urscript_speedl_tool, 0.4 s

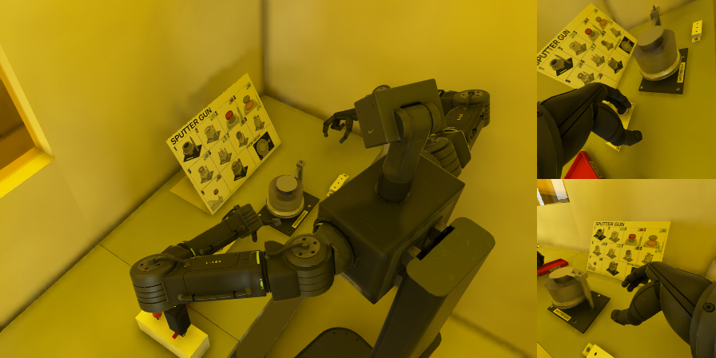R 220 1067 1137, -39 72 -57, -88 -10 46, 42, tips 13 12 104, 20 67 105, 5 67 105, -8 34 56, -18 33 50. L -44 1118 791, 12 99 -2, 23 -4 -97, 41, tips 13 -12 104, 20 -66 105, 5 -66 105, -8 -34 55, -18 -33 50. Base. Camera 1249, 0 75 66, 100 0 0

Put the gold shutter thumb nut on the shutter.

speedl(in_tool([0.000, 0.000, 0.000, 0.00, 0.00, 0.00]), a=5) # right
rq_move(122) # right
set_thumb([0.000, 0.000, 0.000]) # right
set_index([0.000, 0.000, 0.000]) # right
set_middle([0.000, 0.000, 0.000]) # right
set_ring([0.000, 0.000, 0.000]) # right
set_little([0.000, 0.000, 0.000]) # right
speedl(in_tool([-0.145, 0.120, 0.110, 0.11, -0.16, -0.51]), a=5) # left
rq_move(123) # left
set_thumb([0.000, 0.000, 0.000]) # left
set_index([0.000, 0.000, 0.000]) # left
set_middle([0.000, 0.000, 0.000]) # left
set_ring([0.000, 0.000, 0.000]) # left
set_little([0.000, 0.000, 0.000]) # left
set_base([0.000, 0.000, 0.000])
